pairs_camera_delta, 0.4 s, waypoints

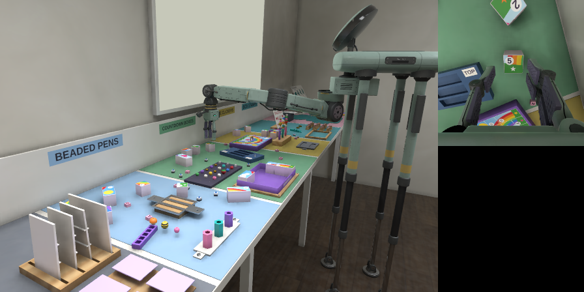R -45 -54 1637, -1 97 26, -51 -22 83, 54. Base. Camera 460, 1 -97 -26

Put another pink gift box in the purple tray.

position x=-3 y=+35 z=+14 rotation rx=+0.2 ry=-1.0 rz=+0.2 | base forward=+0 left=+0 turn_left=+0.0
